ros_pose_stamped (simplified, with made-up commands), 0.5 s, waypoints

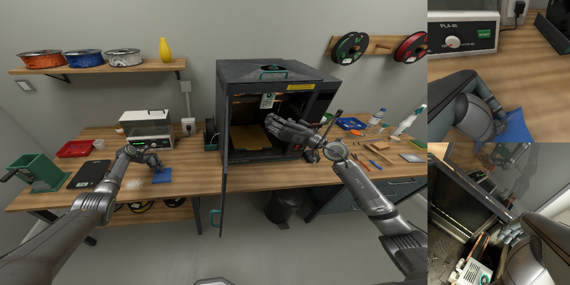R 702 -371 390, 100 1 7, -1 100 0, 93, tips 18 0 148, 25 111 149, 5 111 149, -14 111 145, -33 112 128. L 778 261 26, -27 -55 -79, -94 -3 34, 0, tips 16 -39 147, 21 -56 148, 8 -53 74, -12 -51 67, -26 -50 61. Camera 141 -9 769, 75 -7 -65, -9 -100 0
right_pose: {position: {x: 0.7016, y: -0.3712, z: 0.3896}, orientation: {x: -0.004, y: 0.682, z: 0.002, w: 0.731}}
right_gripper: {position: 0.0930}
right_thumb: {thumb_x: 0.0180, thumb_y: 0.0002, thumb_z: 0.1476}
right_index: {index_x: 0.0251, index_y: 0.1110, index_z: 0.1494}
right_middle: {middle_x: 0.0049, middle_y: 0.1109, middle_z: 0.1494}
right_ring: {ring_x: -0.0144, ring_y: 0.1111, ring_z: 0.1448}
right_little: {little_x: -0.0328, little_y: 0.1123, little_z: 0.1277}
left_pose: {position: {x: 0.7782, y: 0.2607, z: 0.0257}, orientation: {x: 0.714, y: -0.621, z: 0.086, w: 0.314}}
left_gripper: {position: 0.0000}
left_thumb: {thumb_x: 0.0158, thumb_y: -0.0392, thumb_z: 0.1474}
left_index: {index_x: 0.0206, index_y: -0.0561, index_z: 0.1477}
left_middle: {middle_x: 0.0079, middle_y: -0.0534, middle_z: 0.0745}
left_ring: {ring_x: -0.0120, ring_y: -0.0511, ring_z: 0.0667}
left_little: {little_x: -0.0261, little_y: -0.0496, little_z: 0.0606}

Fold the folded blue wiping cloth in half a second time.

right_pose: {position: {x: 0.7019, y: -0.3711, z: 0.3895}, orientation: {x: -0.004, y: 0.682, z: 0.002, w: 0.731}}
right_gripper: {position: 0.0928}
right_thumb: {thumb_x: 0.0178, thumb_y: 0.0004, thumb_z: 0.1477}
right_middle: {middle_x: 0.0049, middle_y: 0.1115, middle_z: 0.1494}
right_ring: {ring_x: -0.0145, ring_y: 0.1115, ring_z: 0.1448}
right_little: {little_x: -0.0325, little_y: 0.1123, little_z: 0.1280}
left_pose: {position: {x: 0.7782, y: 0.2610, z: 0.0255}, orientation: {x: 0.714, y: -0.620, z: 0.085, w: 0.315}}
left_gripper: {position: 0.0097}
left_thumb: {thumb_x: 0.0178, thumb_y: -0.0363, thumb_z: 0.1483}
left_index: {index_x: 0.0183, index_y: -0.0760, index_z: 0.1496}
left_middle: {middle_x: 0.0073, middle_y: -0.0512, middle_z: 0.0878}
left_ring: {ring_x: -0.0119, ring_y: -0.0484, ring_z: 0.0755}
left_little: {little_x: -0.0259, little_y: -0.0479, little_z: 0.0680}
